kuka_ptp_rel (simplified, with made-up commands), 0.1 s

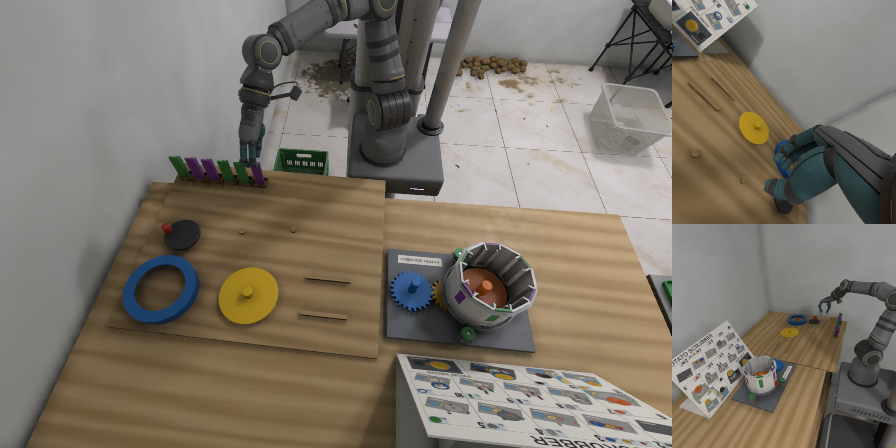R joints -22 -26 -70 108 1 45 -46, 323 -312 1056, 9 -11 -99, 98 -16 10, 20, tips 13 23 104, 20 55 105, 6 56 105. Torso joints 480. Base. Camera 830 -87 1621, -53 -4 -85, -8 100 0

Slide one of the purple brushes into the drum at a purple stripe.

PTP_REL {A1 -4.70, A2 -2.90, A3 -5.48, A4 -3.83, A5 -1.37, A6 1.09, A7 -2.96}
GRIP(20.1)
